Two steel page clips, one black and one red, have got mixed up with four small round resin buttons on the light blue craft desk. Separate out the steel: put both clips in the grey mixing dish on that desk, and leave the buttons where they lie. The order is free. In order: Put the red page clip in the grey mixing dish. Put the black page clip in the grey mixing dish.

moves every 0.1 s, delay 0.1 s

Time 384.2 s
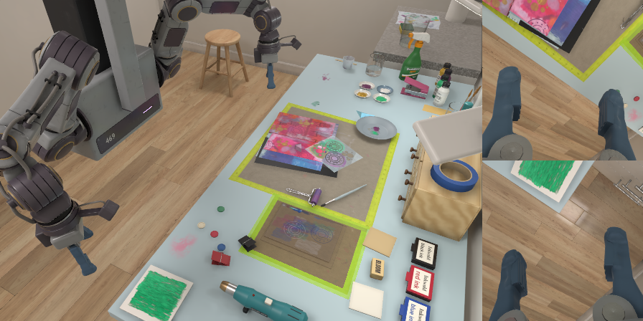C541 R425649350515599503537497407072e420576404 L522641499509599490496490401072e461576489

hold
R501502500
R507508499500501498500
R518519499500503496500
R531533500501505493500e506507489
R544547503501507490500e507510485
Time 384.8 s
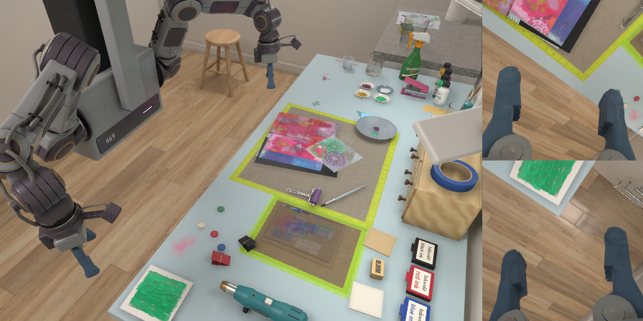C541 R426651350516599503536497407072e420577403 L522641499509599490496490401072e461576489

R553559509501509486500e508512481
R560566517501512483500e511516479
R564569528502513481500e512519478
R565567539502514480500e512522478
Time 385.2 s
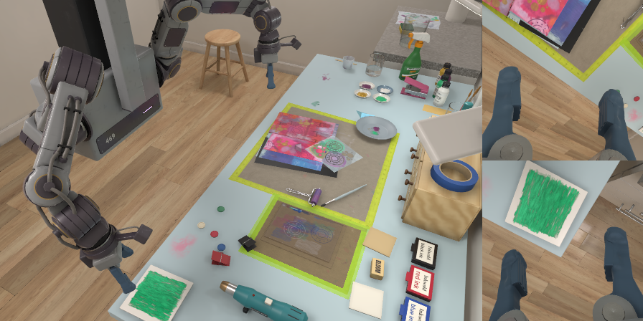C541 R443670351530595502526494404072e423581396 L522641499510599490496491401072e461576489

R562559549502514478500e511523478
R558547556503515477500e509522479
R552532559503514476500e508521480
R546517559504513477500e506520482
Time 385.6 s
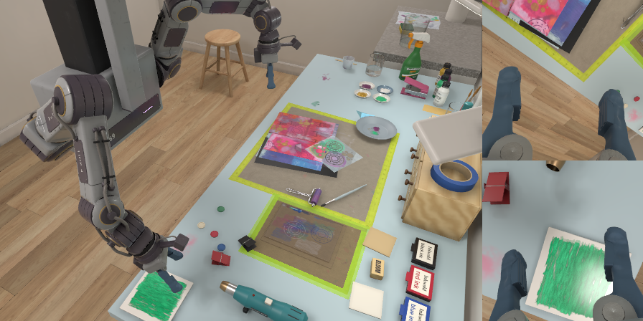C541 R462689363548588499511493401072e427589389 L522641499509599490496491401072e461576489

R539505554503511478500e505518485
R532496547504509480500e503516487
R525491536503507482500e502513489
R517490526503505487500e501510492
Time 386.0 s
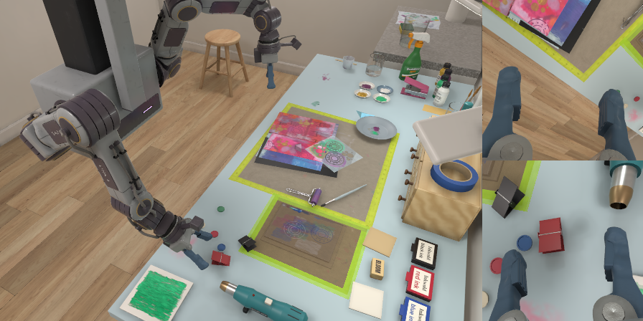C541 R478695383570571493494497400072e429595384 L522641499509599490496491401072e461576489

R510493515501503492500e500506495
Re500503497
R501499502
hold
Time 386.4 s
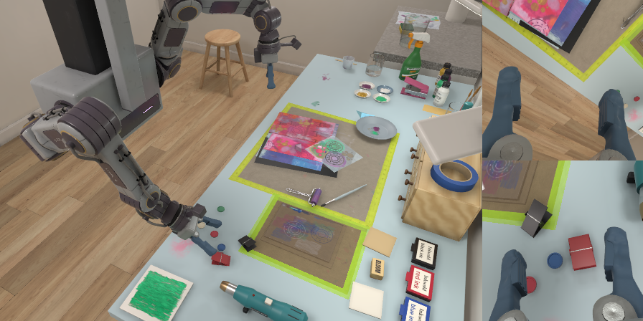C541 R483692390577563491489500401072e430597382 L522641499509599490496491401072e461576489

hold
R504503495501500500469
R508508490
R510519487
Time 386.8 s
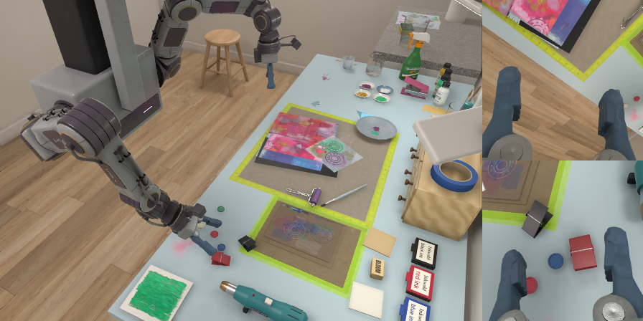C541 R483692390578562491489500401072e430598381 L522641499509599490496490401072e461576489

R508528489
R505531493
R502528496e511526497
R500522498e509521500
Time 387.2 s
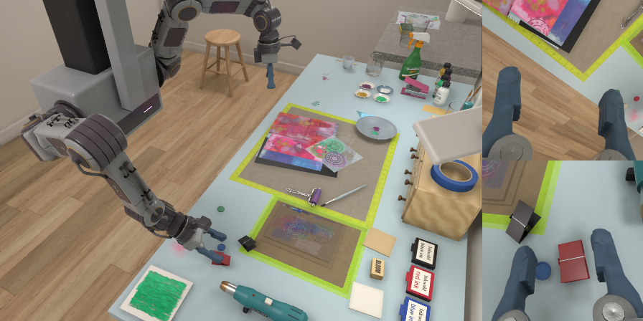C541 R486700386578562492489500401046e432606379 L522641499510599490496491401072e461576489

R499517500
R499512501
R500508500
hold
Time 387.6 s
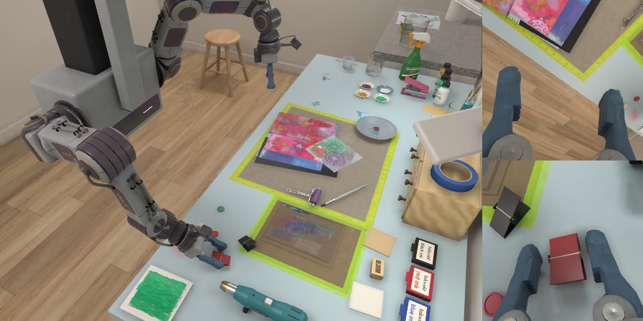C541 R486706386578562492489500401041e435612378 L522641499509599490496491401072e461576489

hold
hold
R500500500500501500460
hold
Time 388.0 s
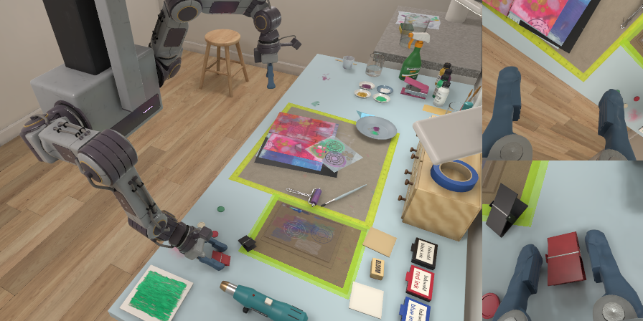C541 R486708385578562491489500401041e435613378 L522641499509599490496490401072e461576489

hold
hold
hold
hold
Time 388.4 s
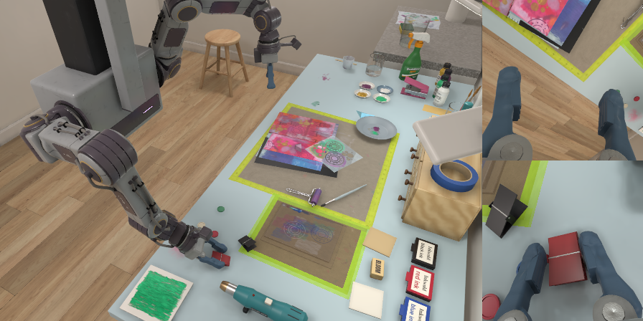C541 R486708385578562491488500401030e435613378 L522641499509599490496490401072e461576489

hold
hold
R500491500500499500500
R502481499
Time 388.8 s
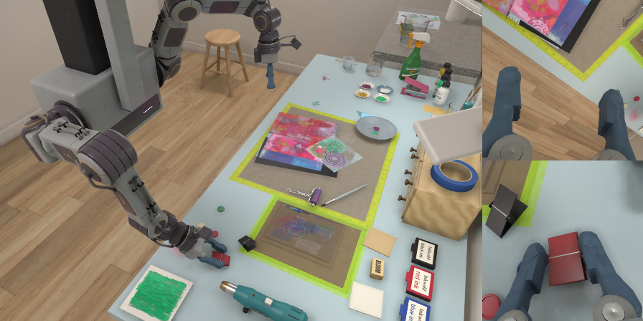C541 R486708385578562491488500401030e435613378 L522641499509599490496490401072e461576489

R507467497499498500500
R514459494500497500500
R525456490500495500500e487465508
R536458485500493500500
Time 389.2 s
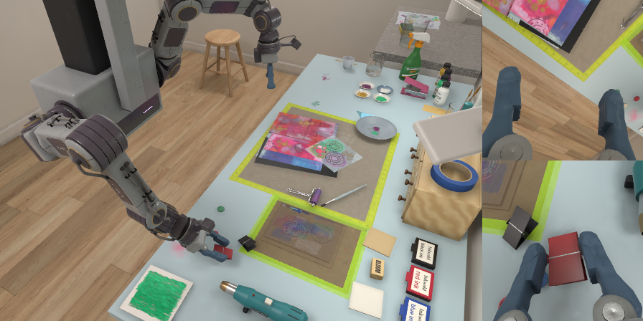C541 R488699385578562492490500400030e432605379 L522641499509599490496490401072e461576489

R546469481500491500500
R553481478500489500500
R552492479500489500500
R547500480499490500500
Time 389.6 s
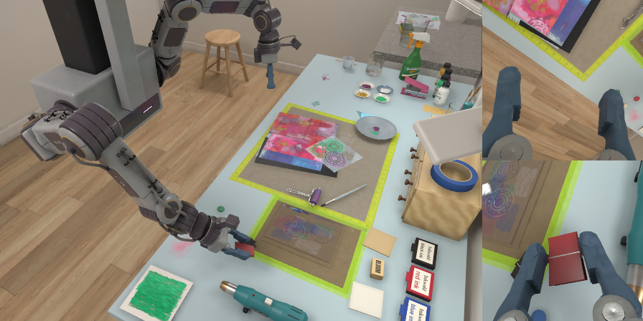C541 R504687378578563501501500400030e430599381 L522641499510599490496491401072e461576489

R537505484499492499500
R528508488500494499500
R516506493
R508504497
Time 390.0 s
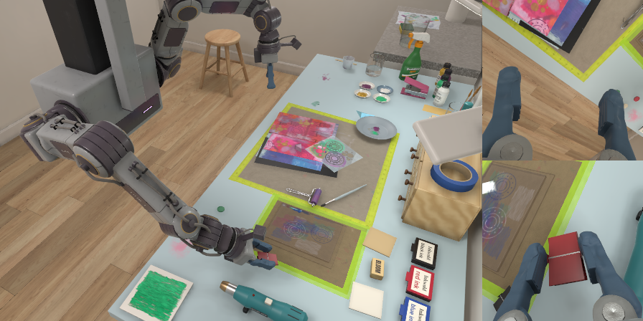C541 R516689373578563508510500401030e434608379 L522641499510599490496491401072e461576489

hold
hold
hold
hold
B500502500
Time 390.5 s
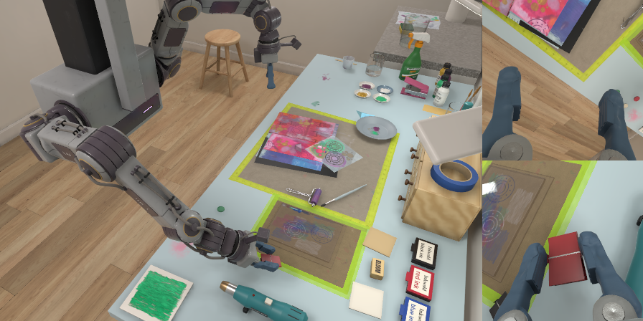C541 R517689372578562509511500401030e435611379 L522641499509599490496490401072e461576489

B502506502
B504513504
B506520506
B508528507
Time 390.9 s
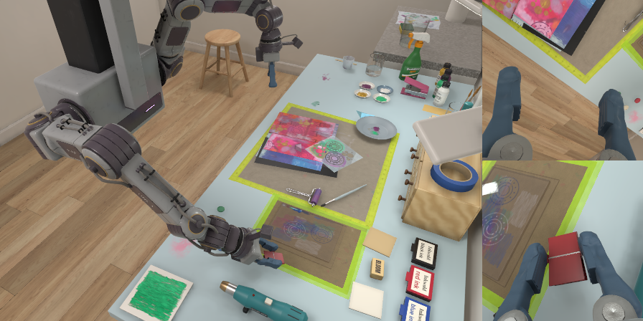C541 R520689375578562509512500401030e437611381 L524641502510599490497490401072e463576491

B509535509
B511541511
B513546513
B514551514
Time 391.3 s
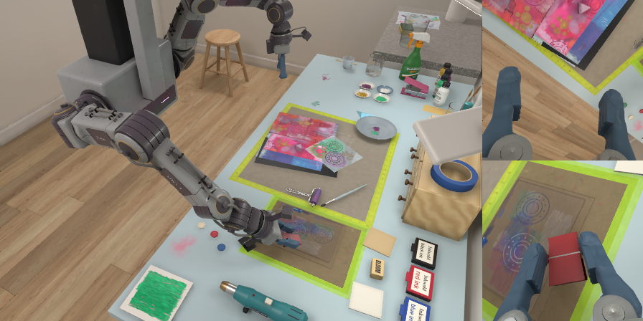C541 R532689388577562511514500401030e449611392 L532641515510599490500490400072e472576503

B515557515
R500500501 B516561516
B518565517
B518567518
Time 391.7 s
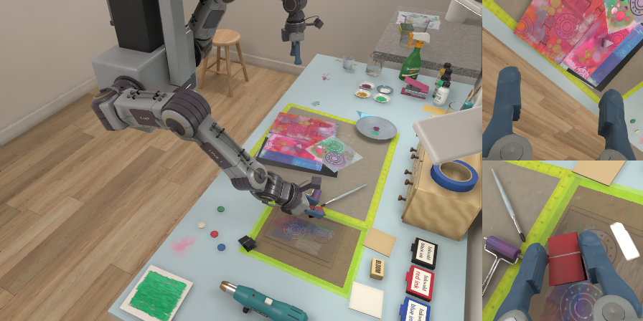C541 R554690415577562515519500402030e469611412 L549641542510599491504490401072e487576524

B519570519
B519571520
B519572520
B519572519
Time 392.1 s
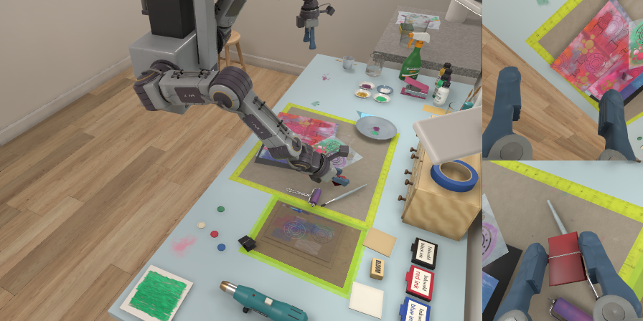C541 R578689447576562519524500403030e492611438 L565641573511599492510490401072e504576551

B519572519
B519571519
B518568519
B518565518
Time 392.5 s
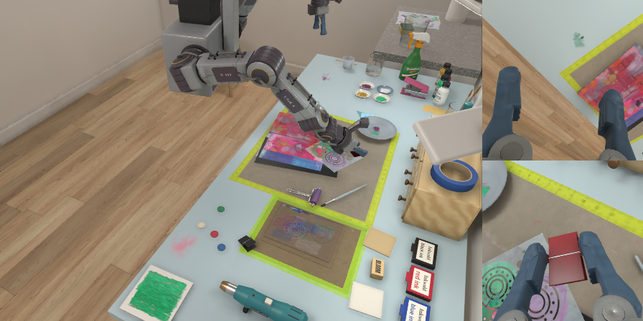C541 R600689480575562523530500405030e515611467 L580641605511599492516490402072e520576580

B517562517
B516559515
B514554514
B513548513
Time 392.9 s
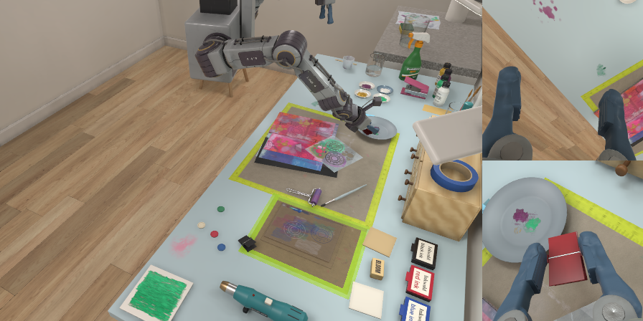C541 R617689509573562527534500406030e533611493 L591641633512599493520490403072e533576606

B511542512
B510536510
B508530508
B507523506
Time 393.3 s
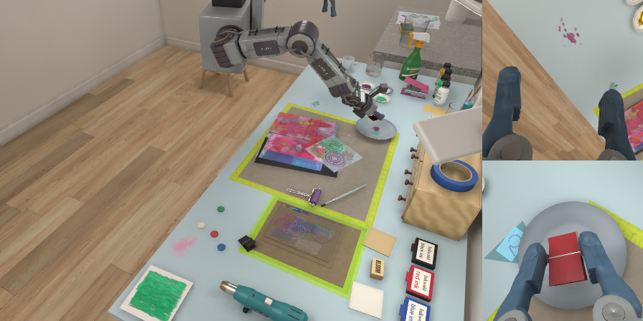C541 R627689527573562529537500407030e545611511 L597641651512599493523490403072e541576624

B505516504
B503509503
hold
hold
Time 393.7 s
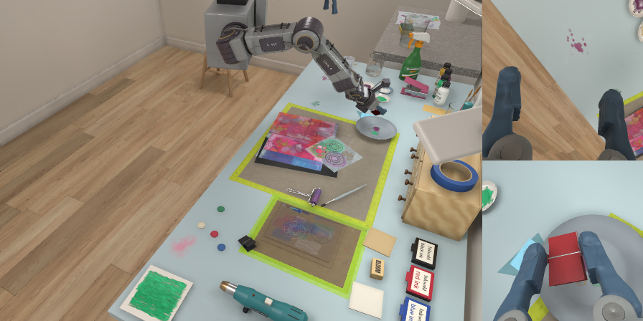C541 R631689536572562530539500408030e550611519 L600641659512599493525490404072e545576632

hold
hold
hold
R507503496500501499500
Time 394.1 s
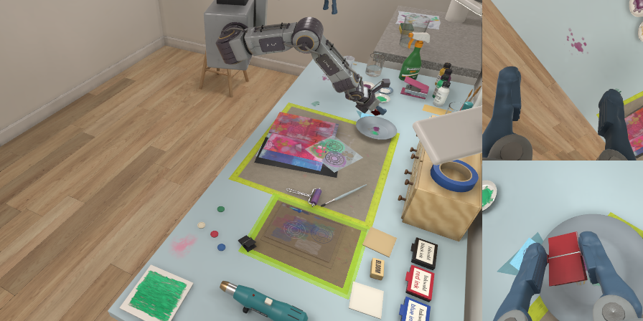C541 R631689536572562530539500408030e550611519 L600641659512599493525490404072e545576632

R513508493501501498500
R517520491502502496500
R516532491502503495500
R510535494
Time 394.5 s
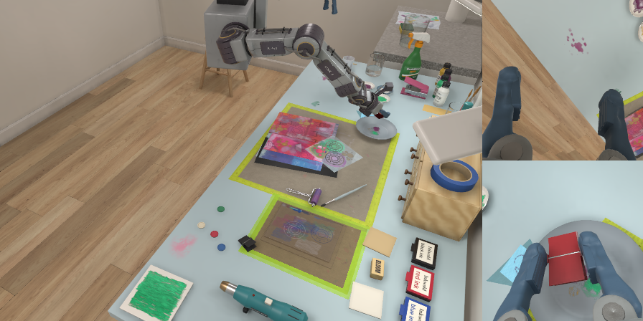C541 R635693534574560530537500407030e551616518 L600641659512599493525491404072e545576632

R505531497
R502523499
R501517499500500499500
R500511500
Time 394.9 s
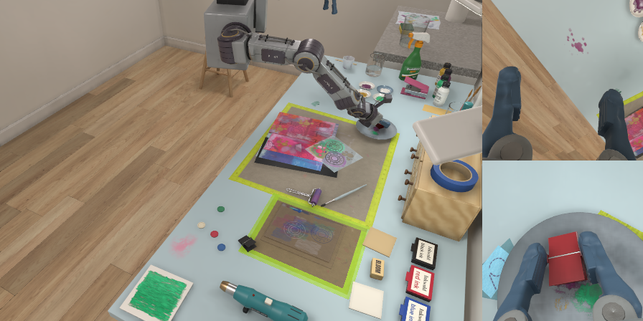C541 R637702533576558529536500407030e553628518 L600641659512599493525491404072e545576632

R499508500500500500514
hold
R500502500500500500500
hold
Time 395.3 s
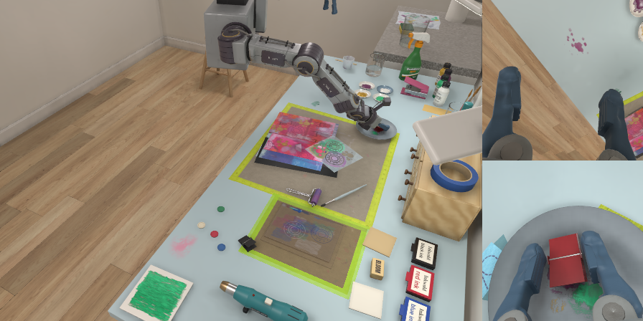C541 R637706533576558529536500407037e553631518 L600641659512599493525491404072e545576632

hold
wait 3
R498490498500501500500
R495480495
R487469487500503500500
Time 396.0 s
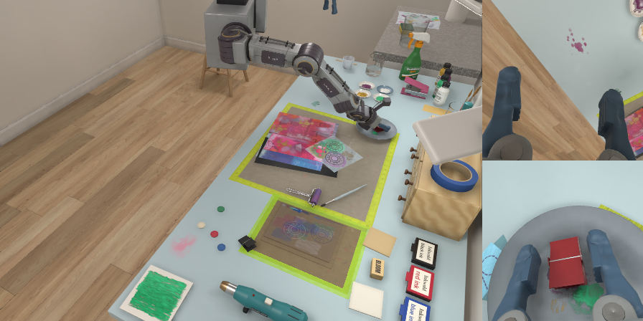C541 R637705533576558529536500407044e553630518 L600641659512599493525490404072e545576632

R479464478500505500516e488454486
R468464468500508500500e482450482
R460467460500510500500
R455472455500511500500
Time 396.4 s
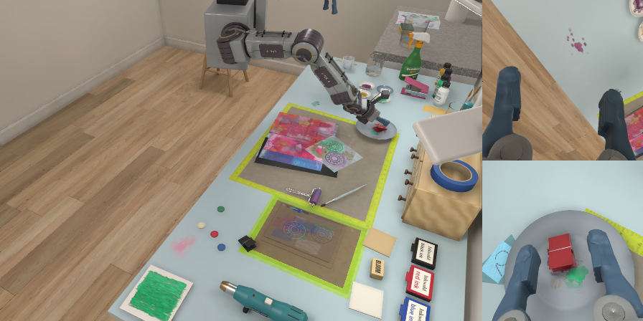C541 R631694527578557525531500405047e549616514 L600641659512599493525490404072e545576632

R452477452500512500500
R451483451501513501500
R449487450501513501500e465476474
R449492450501514501500e465481476
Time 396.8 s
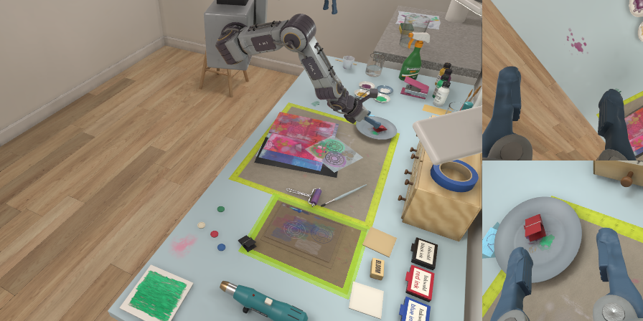C541 R617686513581557516519499402060e539603505 L600641659512599493525490404072e545576632

R448495449500514500500e465485477
R448498448500515500500
R448499448500515500500
R448500448500516500500
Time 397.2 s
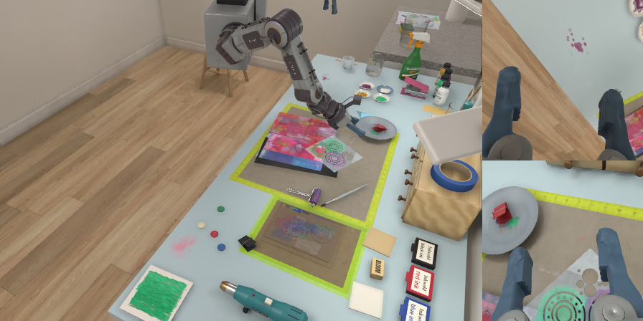C541 R598683495582557501502500400060e527597497 L600641659512599493525490404072e545576632

R447501448500516500500
R447502448500517500500
R447502448500517500500
R447501448500517500500e474498491
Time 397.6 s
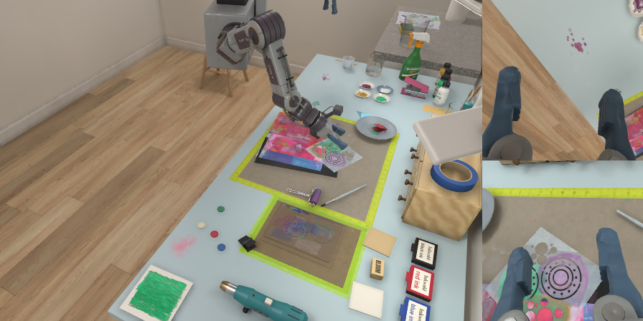C541 R581683478581557487484500401060e514596491 L600641659512599493525490404072e545576632

R447501448500517500500
R447501448500517500500
R446501448500517501500e487501496
R446501448499517501500e492503496
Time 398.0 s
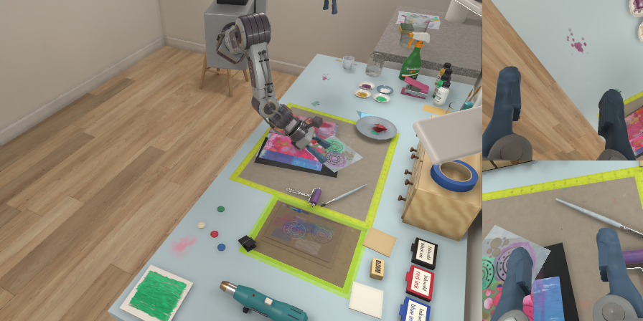C541 R563683461577557472465501406060e506595488 L600641659512599493525490404072e545576632

R446500448499517500500e492505495
R446500448499517500500e490508493
R446501447500516500500e494511493
R446502448500516500500e494513492
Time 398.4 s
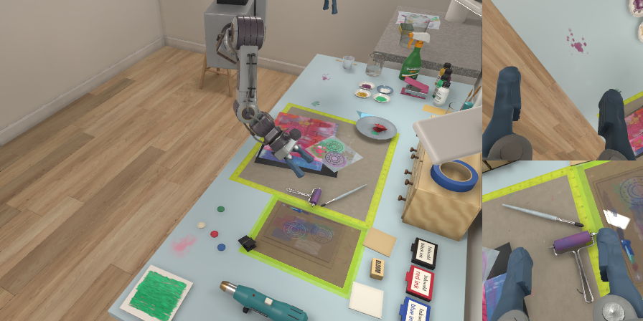C541 R545683444570557458448501414060e503597486 L600641659512599493525490404072e545576632

R446503448499515500500
R446503448499515500500
R445505448499515501500
R445507449499515501500
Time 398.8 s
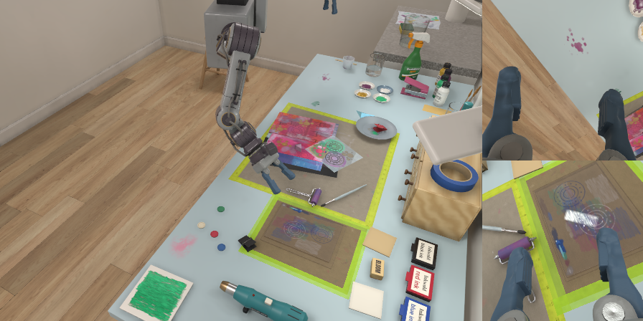C541 R528684427562557447435501424060e499602483 L600641659512599493525490404072e545576632

R446509450499514500500
R450512454499513500500
R456514460499511500500
R466516469500509500500
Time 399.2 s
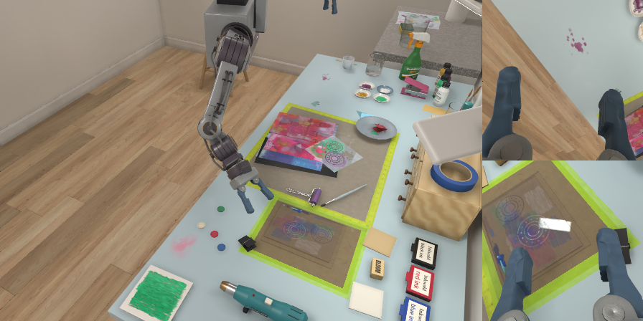C541 R512686413554557439425501434060e492610479 L600641659512599493525490404072e545576632

R476517478500507501500
R486513488
R493507494
R497502498499501500500
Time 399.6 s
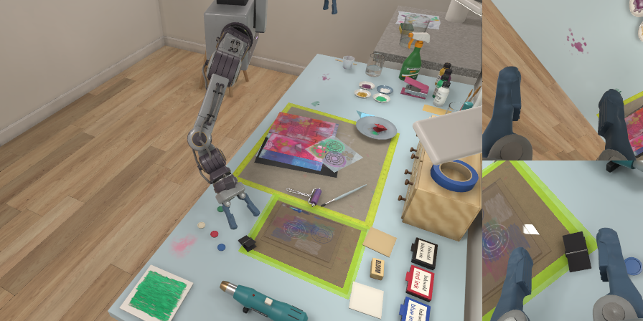C541 R501691403548557434419501441060e486618478 L600641659512599493525490404072e545576632

hold
hold
R500500500
R502502497500500500485
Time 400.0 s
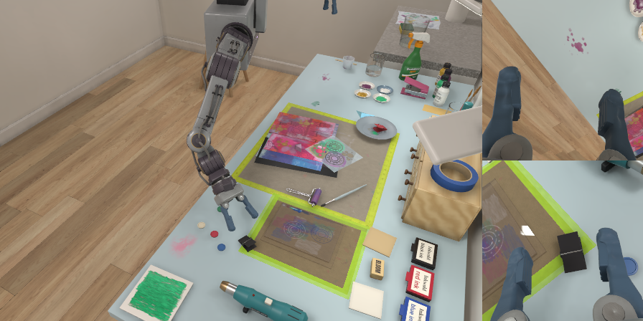C541 R500692402547557433418500442060e486619477 L600641659512599493525490404072e545576632

R505505492
R507513488
R507525489
R505531492
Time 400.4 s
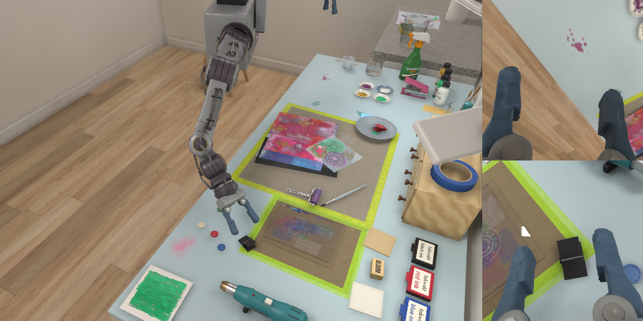C541 R502695399548557433418500442049e485621477 L600641659512599493525490404072e545576632

R502530496
R500524498
R500518499
R500514500
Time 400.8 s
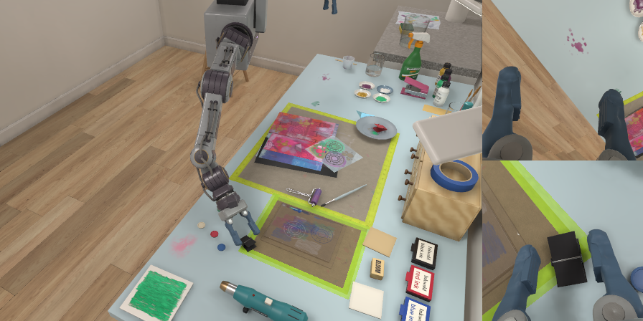C541 R503704398548557433418500442045e481631477 L600641659512599493525491404072e545576632

R500510500
R500507500
hold
hold
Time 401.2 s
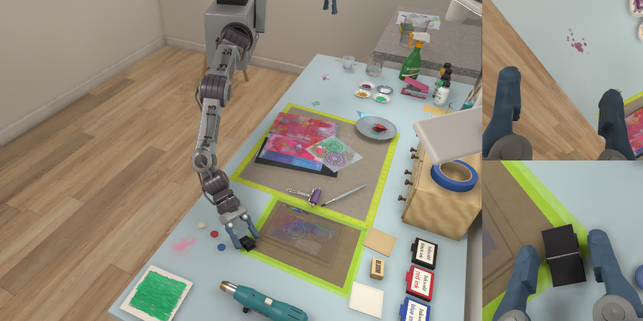C541 R503708398547557433418500442045e480635478 L600641659512599493525491404072e545576632

hold
R500500500500500500460
R500500500500500500460
R500500500500500500460
hold
R500500500500500500462
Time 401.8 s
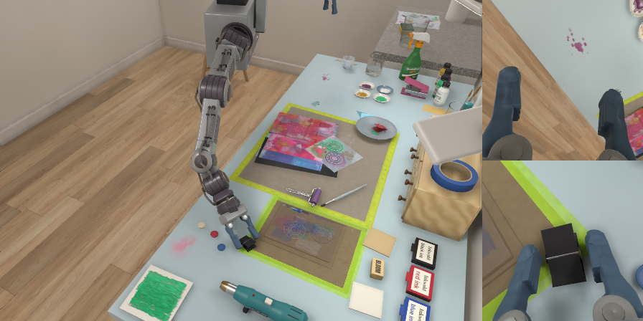C541 R503708398547557433418500442038e479636478 L600641659512599493525490404072e545576632

hold
hold
hold
hold
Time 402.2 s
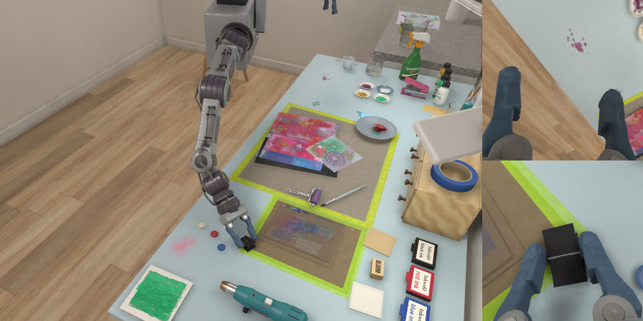C541 R503708398547557433418500442030e479636478 L600641659512599493525490404072e545576632

hold
R502489502
R505479505500499500500
R512467512500497501500
R520462520500494501500e529451501
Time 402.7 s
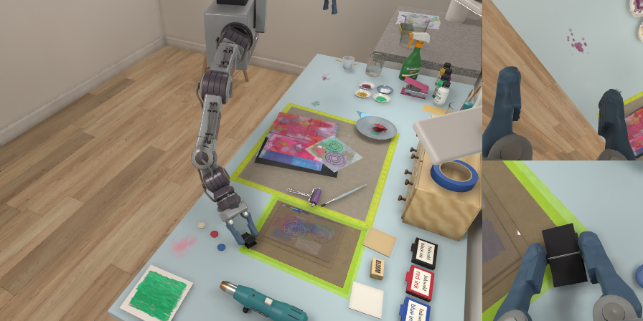C541 R504704399548557433418500442030e481632477 L600641659512599493525491404072e545576632

R530460531500492501500
R539463540501489500500
R546468547501488500500
R548474550501486500500
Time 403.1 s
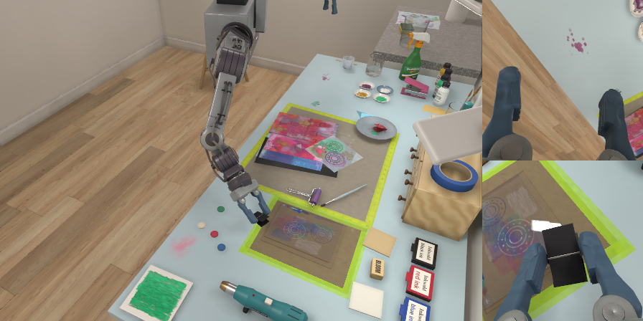C541 R514691409553557437424499435030e491615478 L600641659512599493525491404072e545576632

R550480553501485500500
R551485554501484500500
R552489555501484500500
R553493555501484500500
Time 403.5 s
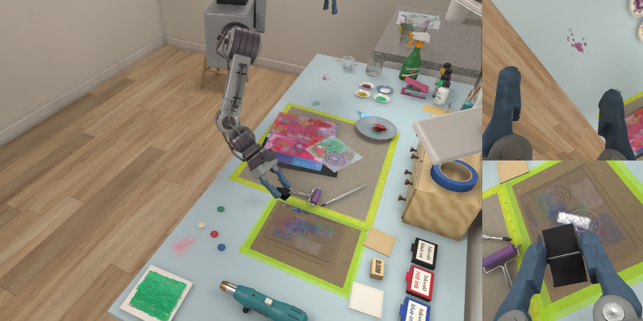C541 R528685424561558445434499425030e500603483 L600641659512599493525491404072e545576632

R553496555501483500500
R552499556501483500500
R552500556500482500500e522492512
R552500556500482500500e523494512
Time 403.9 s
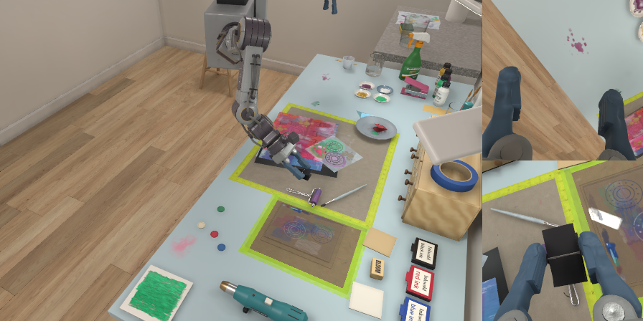C541 R548683444571558459450500413030e507598487 L600641659512599493525491404072e545576632

R552500556501482500500e524495513
R552500557501482500500e524495514
R552500557501482500500e525496515
R551500557500482500500e526497516
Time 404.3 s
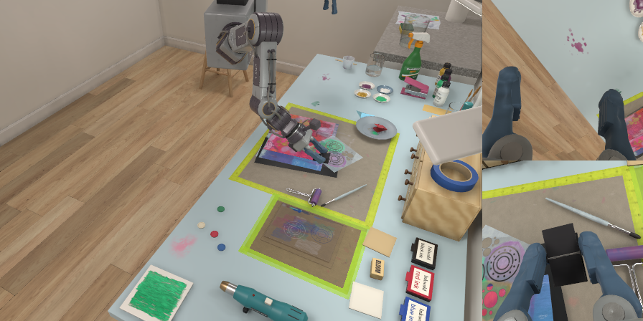C541 R563683460577558472466500406030e515596491 L600641659512599493525491404072e545576632

R551500557500482500500e527498518
R551500556500482500500e528500520
R551500556501482501500
R551500556501482501500
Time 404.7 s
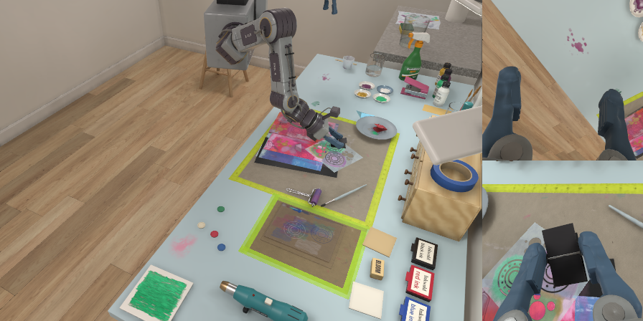C541 R580684478581558488485499401030e524595497 L600641659512599493525491404072e545576632

R550501556500482501500
R550502556500483500500
R550503556500484500500
R550504556500484500500e529512527
